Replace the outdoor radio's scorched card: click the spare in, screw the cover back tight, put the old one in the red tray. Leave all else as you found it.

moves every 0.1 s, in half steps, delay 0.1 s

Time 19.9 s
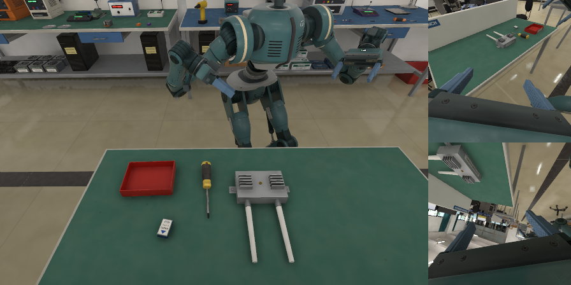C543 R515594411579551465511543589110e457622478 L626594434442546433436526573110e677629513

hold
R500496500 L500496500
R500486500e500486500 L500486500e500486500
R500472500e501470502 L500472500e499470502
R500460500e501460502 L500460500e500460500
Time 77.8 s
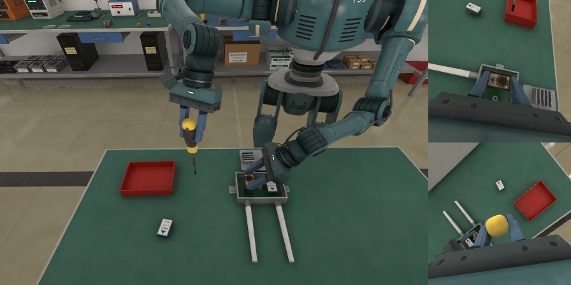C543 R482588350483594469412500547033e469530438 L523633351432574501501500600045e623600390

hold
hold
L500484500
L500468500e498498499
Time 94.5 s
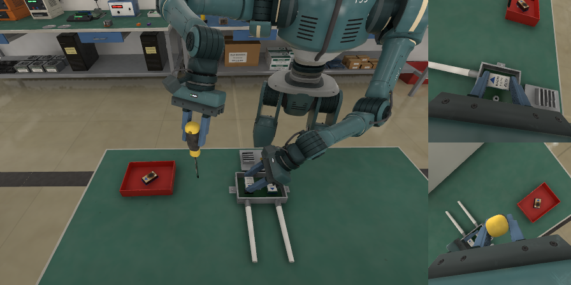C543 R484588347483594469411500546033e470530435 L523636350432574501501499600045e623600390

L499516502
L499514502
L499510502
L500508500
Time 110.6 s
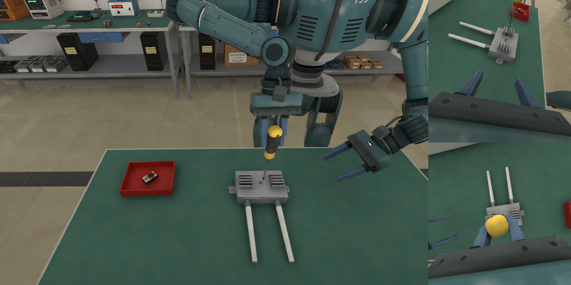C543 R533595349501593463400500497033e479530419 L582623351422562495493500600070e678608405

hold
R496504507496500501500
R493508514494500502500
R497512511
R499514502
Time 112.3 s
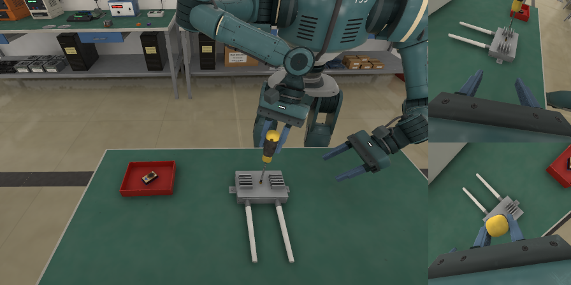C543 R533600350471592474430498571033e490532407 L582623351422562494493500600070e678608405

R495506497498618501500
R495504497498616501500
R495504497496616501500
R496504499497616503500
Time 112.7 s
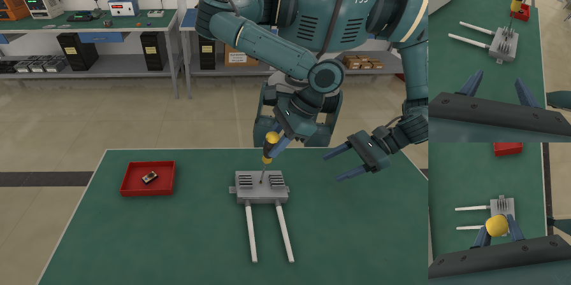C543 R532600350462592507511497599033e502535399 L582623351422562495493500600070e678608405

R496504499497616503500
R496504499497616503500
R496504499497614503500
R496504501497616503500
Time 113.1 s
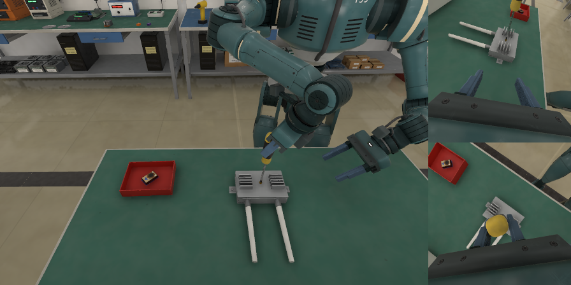C543 R532600350480592534582497557033e507540396 L582623351422562495493500600070e678608405

R496504501497618503500
R496504501499616502500
R496504501499616502500
R499504502499616502500e436500538
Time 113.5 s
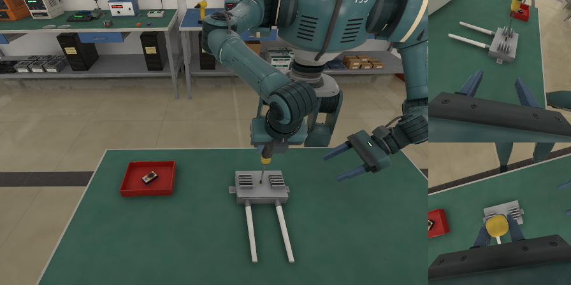C543 R532600351513592538596498473033e500544400 L582623351422562495493500600070e678608405

R499504502499618502500
R499504502499618502500
R501504502501616502500
R501504502501614502500
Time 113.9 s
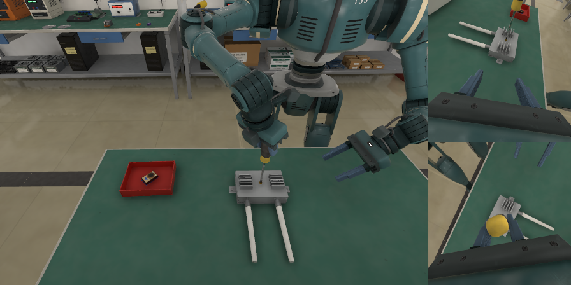C543 R532600351537592515541498409033e484543412 L582623351422562495493500600070e678609405

R501504502501596502500
R501504502500576500500
R500498500500542500500
R500490500502514499500
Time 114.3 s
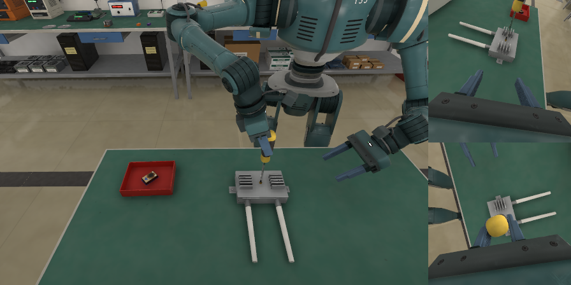C543 R532600351539592493487498401033e476542421 L582623351422562495493500600070e678609405

R500486500
R500486500501494502500
R500492500501458502500
R499496496500418500500
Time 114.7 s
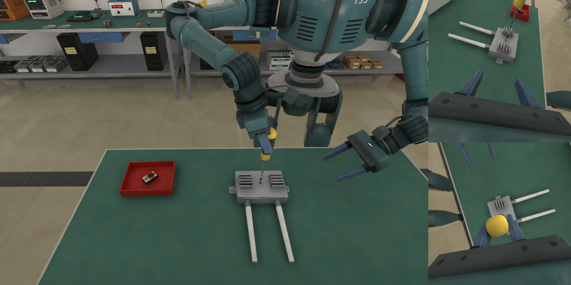C543 R532598351539592498499499400033e478541419 L582623351422562495493500600070e678609405

R499500496500394500500
R498500499500386500500
R498500499500384500500
R499500496500382500500
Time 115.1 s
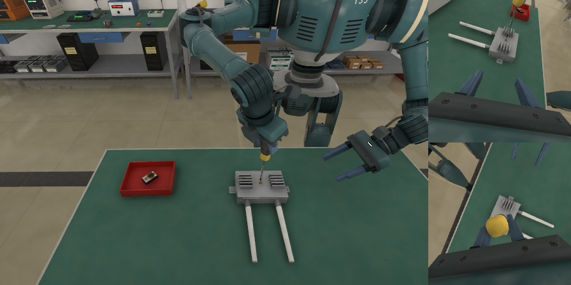C543 R531598351528592528573499432033e491543405 L582623351422562495493500600070e678609405

R499500496500382500500
R499498498500382500500
R499498498500382500500e546474477
R501500498500380500500e535462484
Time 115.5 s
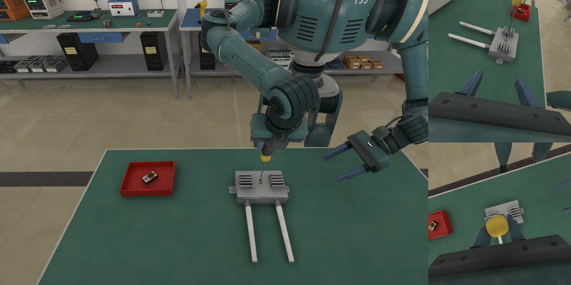C543 R531598350495592539599499514033e504540397 L582623351422562495493500600070e678608405

R501500498500382500500
R501500498502382499500
R502500499502382499500
R502500501502382499500
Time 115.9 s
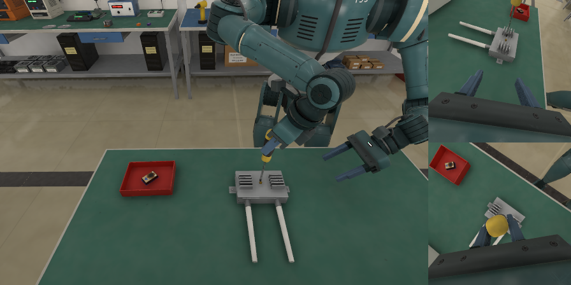C543 R532598350466592521550499586033e506535397 L582623351422562495493500600070e678608405

R502500501501384498500
R502500501501384498500
R502500501502384499500
R503500503502384499500
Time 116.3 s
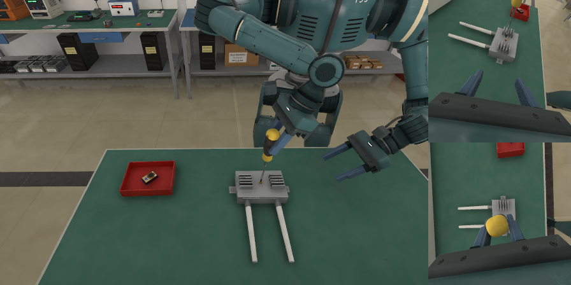C543 R532598350463592487464499593033e496531403 L582623351422562495493500600070e678608405

R501500504502384499500
R501500504502384499500
R501500504502388499500
R501498502500402500500
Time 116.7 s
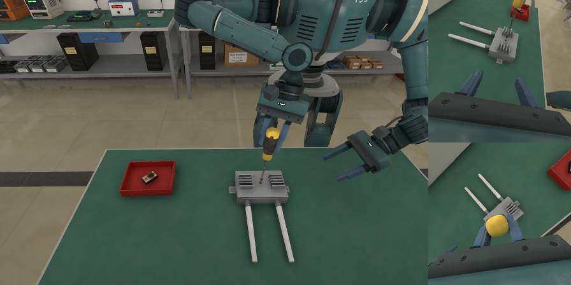C543 R532598351486592464406499534033e482531415 L582623351422562495493500600070e678608405

R502498501500442500500
R501500502501480502500
R502500499501496502500
R500500500
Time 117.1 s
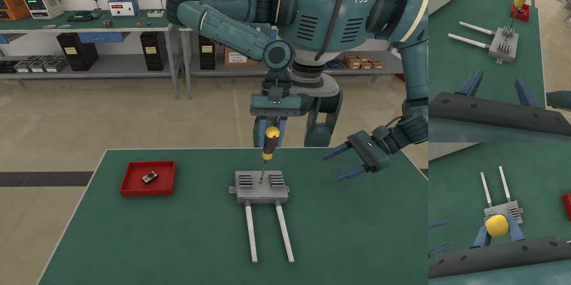C543 R533598351496592461400499508033e479532419 L582623351422562495493500600070e678608405

hold
R499504498
R499508496
R499510498
R500510500
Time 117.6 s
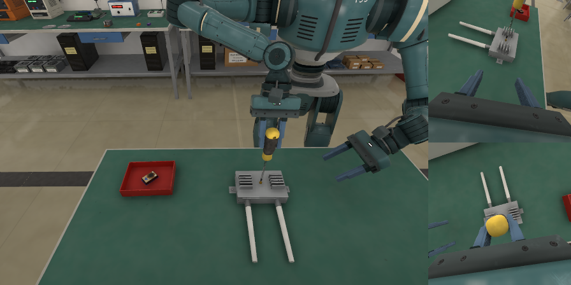C543 R533599350496592461400499508033e479532419 L582623351422562495493500600070e678608405

R500510500
R500508500500506500500
R499506498500542500500
R499506498500582500500
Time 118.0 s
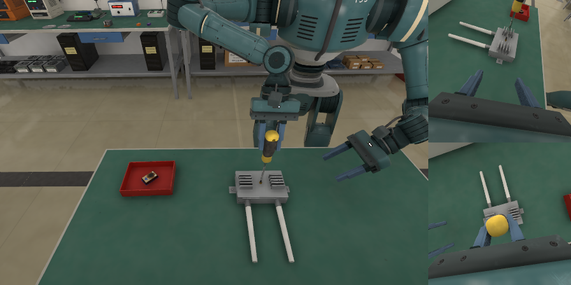C543 R533600351494592461401499514033e481533416 L582623351422562495493500600070e678608405

R499506496500604500500e555498444
R497506497498616501500
R495506497496620501500
R495506497496620501500
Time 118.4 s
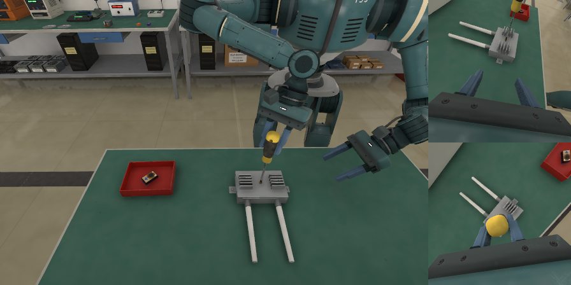C543 R533600350468592478439498580033e494533404 L582623351422562495493500600070e678608405

R495504497496620501500
R495504497496620501500
R496504499496620501500
R496504499497618503500e531516483
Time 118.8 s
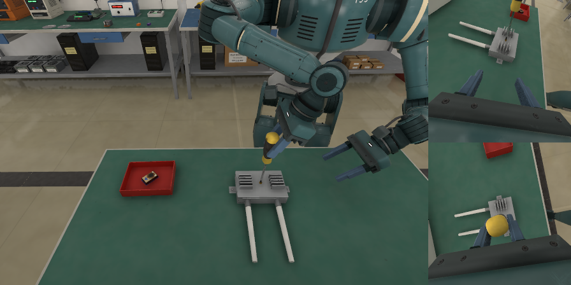C543 R532600350463592513525497597033e504538397 L582623351422562495493500600070e678608405

R496506501497618503500e520502490
R496504501497620503500
R496504501497620503500
R498504501497620503500e473510514
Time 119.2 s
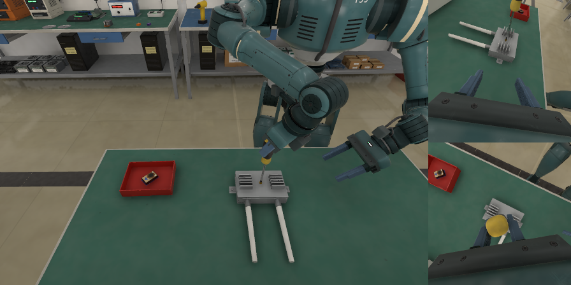C543 R532600350482592535586497552033e507539396 L582623351422562495493500600070e678608405

R498506501497620503500
R498506501499620502500
R498506501499620502500
R501506502499620502500
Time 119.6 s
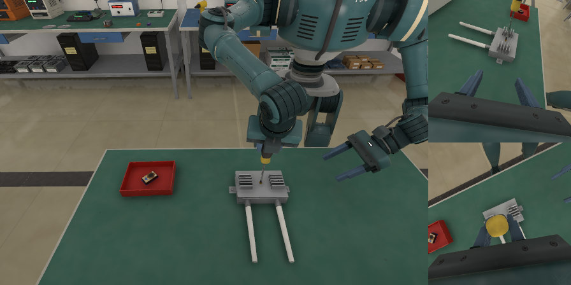C543 R532600351520591535590498456033e495542403 L582623351422562495493500600070e678608405

R501506502499622502500
R501506502499620502500
R502506499501612502500
R502504499500598500500
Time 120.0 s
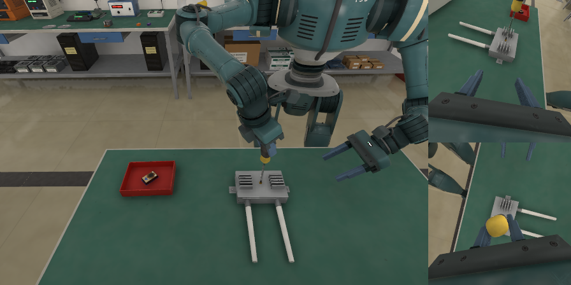C543 R532600351539592507522498403033e480541416 L582623351422562495493500600070e678608405

R500498500500560500500
R500492500500522500500
R499486498
R500486500500494500500
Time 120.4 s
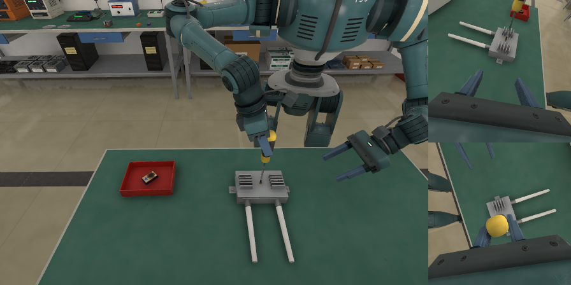C543 R532599351539592493486499401033e477539421 L582623351422562495493500600070e678608405

R500492500500458500500
R498498499501418502500
R498500499501396502500
R498500499500386500500
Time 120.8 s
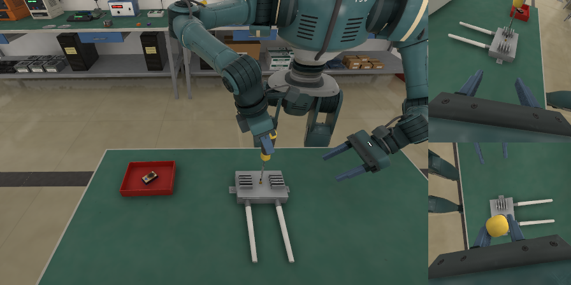C543 R532598351538592510527499404033e484541412 L582623351422562495493500600070e678608405

R499500498500384500500e572494437
R499500498500382500500
R499498496500380500500
R497498497500380500500
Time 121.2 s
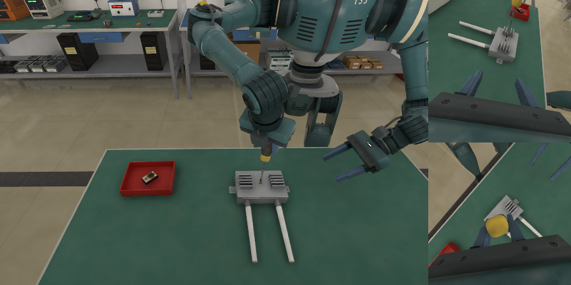C543 R532598351517592536592499460033e499540400 L582623351422562495493500600070e678609405

R498500499500382500500
R499500498500382500500
R501500498500382500500
R501500498502384499500e502476501
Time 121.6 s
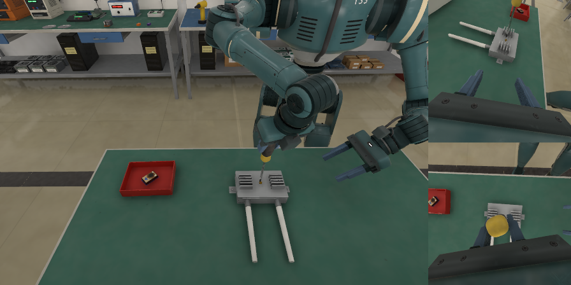C543 R531598350482592535589499546033e506538396 L582623351422562495493500600070e678609405

R502500499502384499500
R502500499502382499500
R502500499502382499500
R502500501502384499500
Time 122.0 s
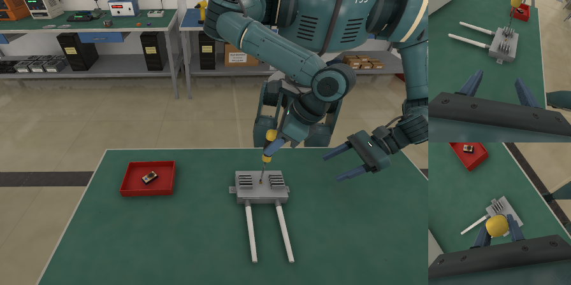C543 R532598350461592508519499598033e502532399 L582623351422562495493500600070e678608405

R502500501501384498500
R502500501502382499500
R502498501502384499500
R503500503502386499500
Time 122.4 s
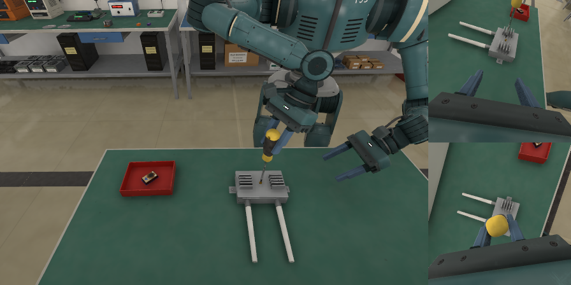C543 R532598350469592475436499577033e489530408 L582623351422562495493500600070e678608405

R501500504502388499500
R501500504500402500500
R502498501500442500500
R502500499500480500500
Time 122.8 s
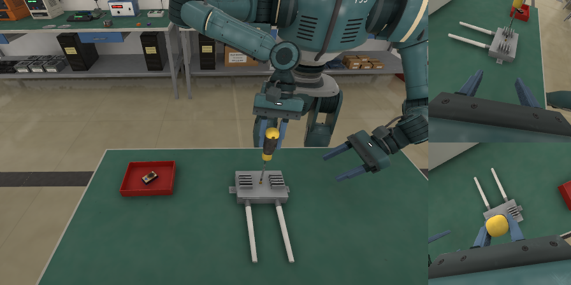C543 R532598351495592461401499511033e479532419 L582623351422562495493500600070e678608405

hold
R498500501
R498500501501500502500
R499502502
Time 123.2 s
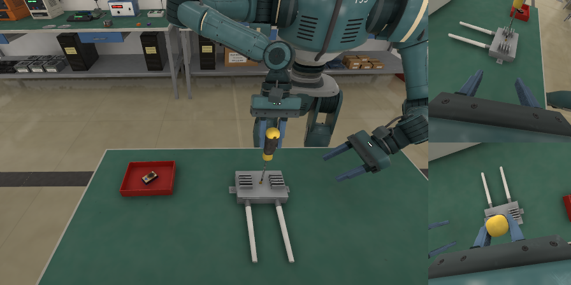C543 R533598350496592461400499508033e479532419 L582623351422562495493500600070e678608405

R499506502
R498508501
R498510501
R500510500
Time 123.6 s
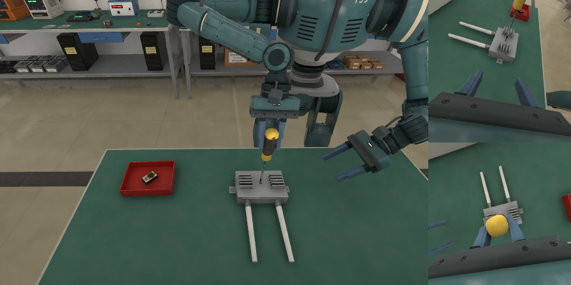C543 R532599351496592461400499508033e479532419 L582623351422562495493500600070e678608405

R500510500500506500500
R498506499500542500500
R498504499500582500500
R497504497501606502500
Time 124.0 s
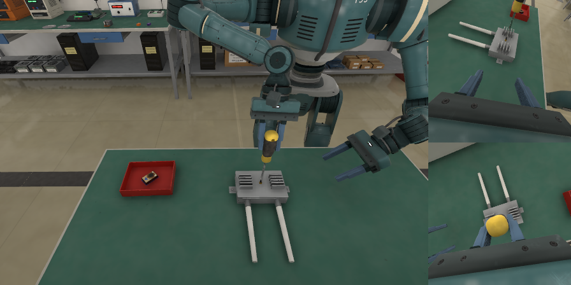C543 R532600351488592462404499528033e483533414 L582623351422562494493500600070e678608405

R495504497501616502500e564502439
R495504497498618501500
R494504500498620501500
R494504500499620502500
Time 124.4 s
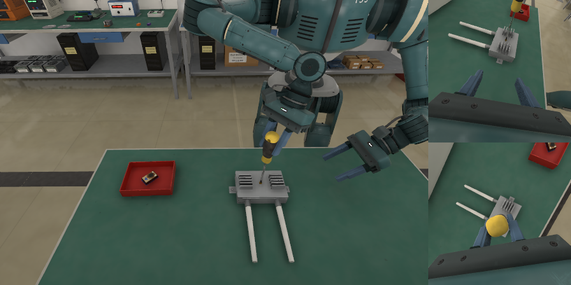C543 R532600350465592485458498591033e496534403 L582623351422562494493500600070e678608405

R496504499499622502500
R496504499497620503500
R496504501497620503500e532514481
R494504502497618505500e522496490
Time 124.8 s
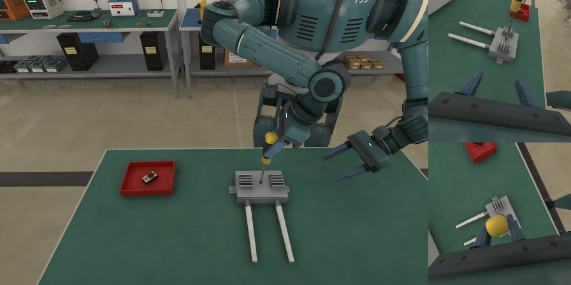C543 R532601350467592520546497589033e505539397 L582623351422562495493500600070e678608405

R496504501499618504500
R496504501499618504500
R497504503499620504500
R497504503499620502500
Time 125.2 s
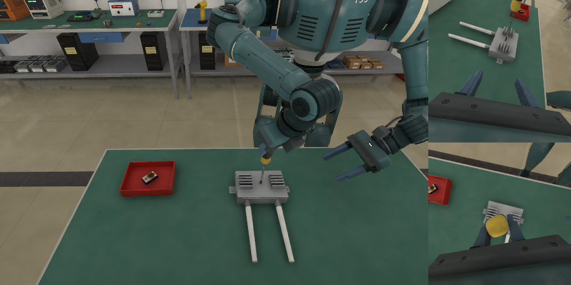C543 R532601351494592539598497520033e504541397 L582623351422562495493500600070e678608405

R497504503499618504500
R499504502499618504500
R499506502501620504500
R500506500501622504500
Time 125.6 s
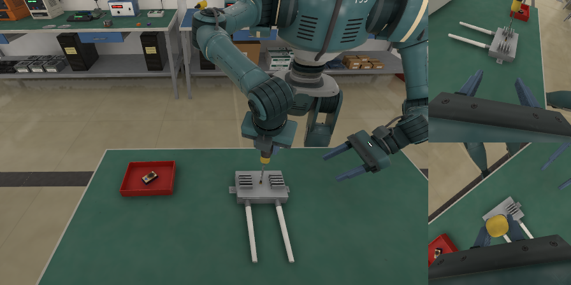C543 R532600351527592529577497437033e490542407 L582623351422562495493500600070e678608405

R500506500501618504500
R501506502501610502500
R499504502501598502500
R498498501502560501500
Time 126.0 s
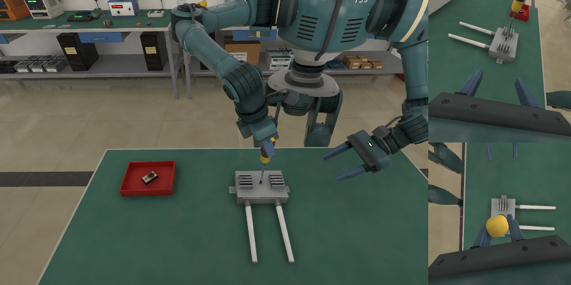C543 R532600351540592499504498400033e477541420 L582623351422562495493500600070e678608405

R498490501
R498486501
R500486500501494502500
R499492498500458500500
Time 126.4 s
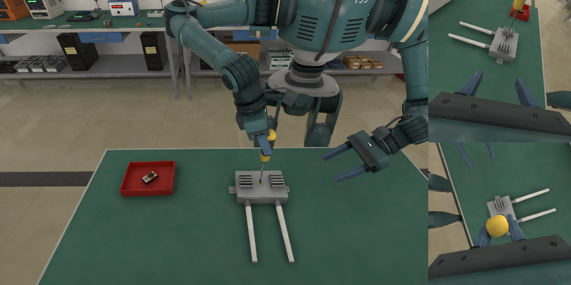C543 R532599352539592494486499401033e477540421 L582623351422562495493500600070e678608405

R498498499500418500500
R499500498500396500500
R499500498500388500500e563500435
R498500501500382500500
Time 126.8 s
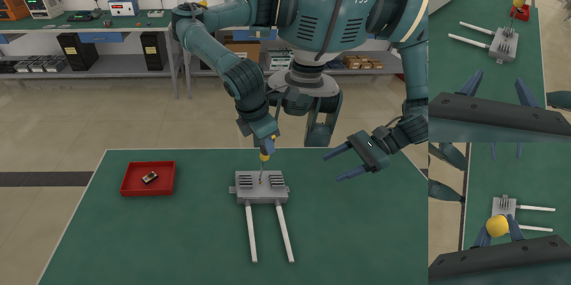C543 R531598351535592518547499412033e487541409 L582623351422562495493500600070e678608405

R498500499500382500500
R498500499500384500500e569490450
R499498496500384500500
R499498496500382500500
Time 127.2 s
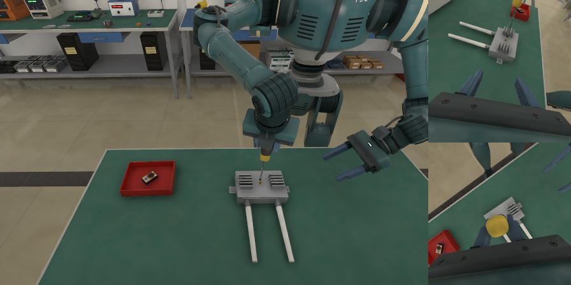C543 R531598351509592539598499481033e502539398 L582623351422562495493500600070e678608405

R499498498500380500500
R499500498500380500500
R499500498502382499500
R499500498502384499500
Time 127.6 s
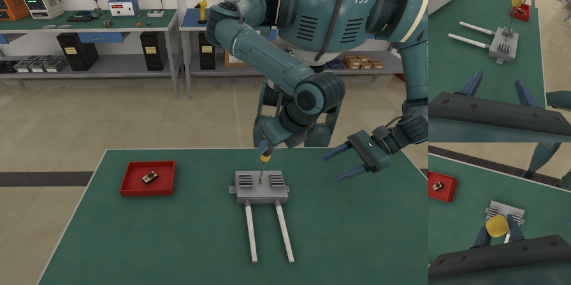C543 R531598350475592530576499565033e506536397 L582623351422562495493500600070e678608405

R502500499501382498500
R502500499501384498500
R502500501502384499500e460474527
R502500501502382499500
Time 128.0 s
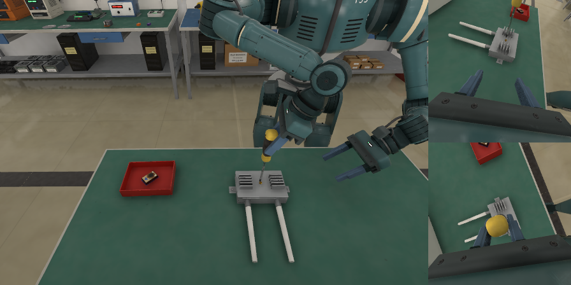C543 R531598350461592500497499600033e499531401 L582623351422562495493500600070e678608405

R504500501502384499500e439498543
R502500501502382499500
R503500503502384499500
R503500503500392500500
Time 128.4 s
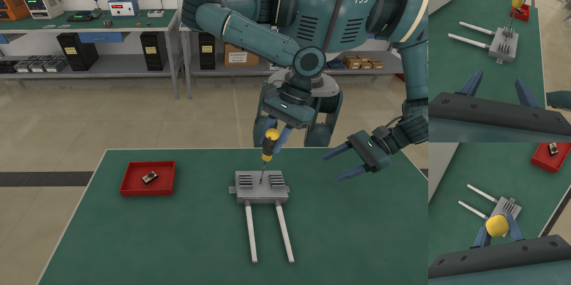C543 R532598350476592469420499560033e485531412 L582623351422562495493500600070e678608405

R503500503500406500500
R501500502500442500500
R500500500500478500500
hold
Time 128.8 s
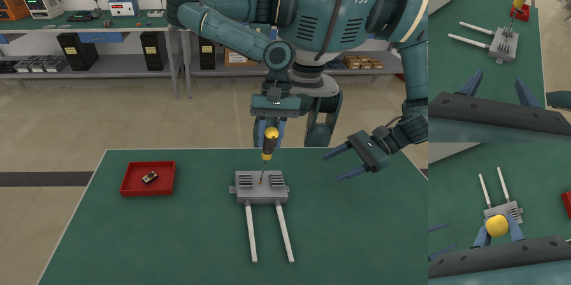C543 R532598351496592460400499508033e478533419 L582623351422562495493500600070e678608405

hold
R500502500
R500506500
R500510500
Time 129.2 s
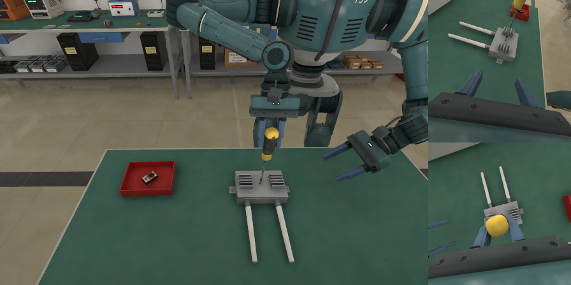C543 R532599351496592460400499508033e478533419 L582623351422562495493500600070e678608405

R500510500
R500508500
R500508500501506502500
R499506498501542502500e524492473
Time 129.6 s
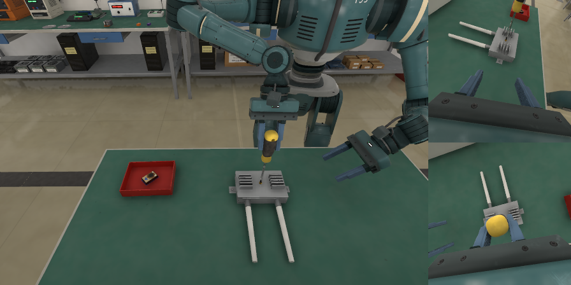C543 R532600351495592461400499509033e479534419 L582623351422562495493500600070e678608405

R498504499500582500500
R497504497500604500500
R495504497500616500500
R495504497498618501500
